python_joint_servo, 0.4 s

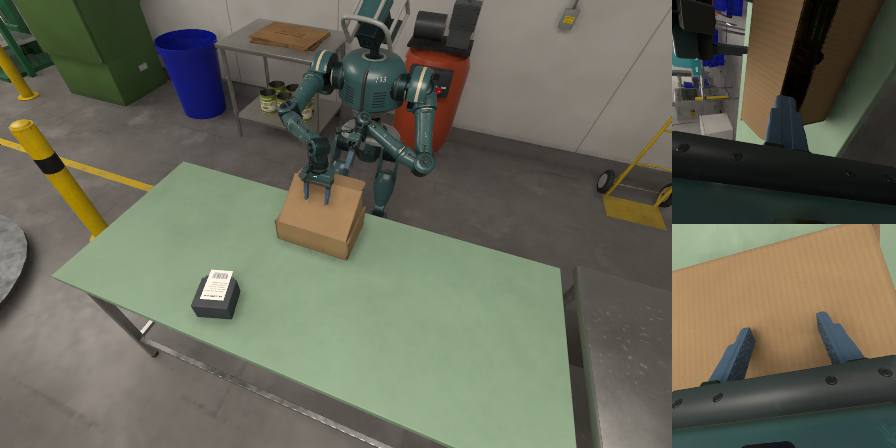R joints 80 5 -73 57 65 -91 49, 602 -20 1006, 18 0 -98, 0 -100 0, 70. L joints 50 19 -76 133 -4 -112 -14, 413 32 1035, 85 -1 -53, -53 -1 -85, 0. Torso joints 447. Base. Camera 1429 353 1857, -64 -23 -74, -36 93 2
right.servo_j([1.402, 0.082, -1.277, 0.994, 1.140, -1.590, 0.855])
right.gripper.move(0.070)
left.servo_j([0.875, 0.326, -1.333, 2.321, -0.065, -1.961, -0.239])
left.gripper.move(0.000)
torso.move(0.447)
base.move(0.000, 0.000, 0.000)

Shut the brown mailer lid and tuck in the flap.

right.servo_j([1.390, 0.083, -1.278, 0.994, 1.144, -1.593, 0.856])
